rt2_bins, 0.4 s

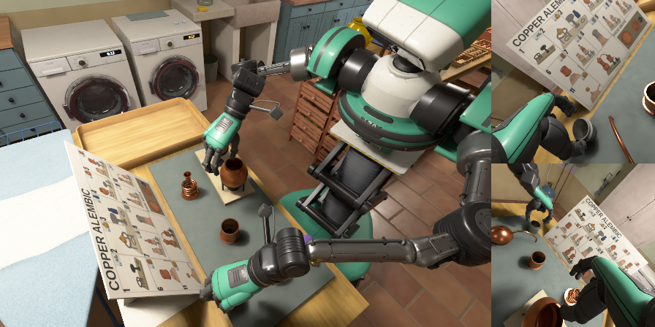R 529 -199 184, 0 -3 -100, 99 16 -1, 59, tips 15 10 125, 24 84 125, 6 84 125, -10 40 66, -21 39 60. L 705 43 87, 0 -1 -100, -87 50 0, 54, tips 15 -12 125, 24 -81 125, 6 -81 125, -10 -40 66, -21 -39 59. Camera 818 180 694, -48 -49 -73, -75 66 5

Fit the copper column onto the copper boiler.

0 155 174 110 130 128 234 96 128 128 128 128 128 128 128 128 128 128 128 128 128 128 128 128 128 128 128 128 128 112 128 128 128 128 128 128 128 128 128 128 128 128 128 128 128
